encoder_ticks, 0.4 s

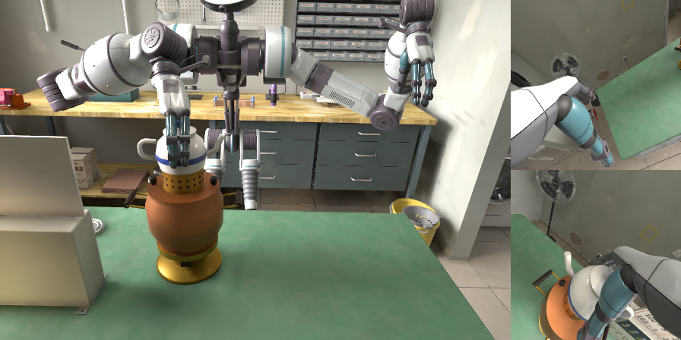R joints 101 39 -63 109 58 -89 51, 749 -84 1167, 0 0 -100, 98 19 0, 119, tips 22 -23 146, 30 140 148, 6 140 149. L joints 46 61 28 119 70 -114 14, 514 550 1256, 0 0 -100, -100 0 0, 119, tips 21 14 152, 30 -130 154, 6 -130 154. Torso joints 484. Base. Camera 1518 78 1482, -90 2 -43, 1 100 2
3201,2497,1327,3286,2704,1041,2623,119,22,-23,146,30,140,148,6,140,149,2567,2741,2371,3403,2841,756,2207,119,21,14,152,30,-130,154,6,-130,154,484,0,0,2048

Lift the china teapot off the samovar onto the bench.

3196,2499,1325,3288,2701,1044,2624,119,22,-20,148,30,137,150,6,138,151,2567,2741,2371,3403,2841,756,2207,119,21,12,153,30,-128,155,6,-128,154,484,0,0,2048
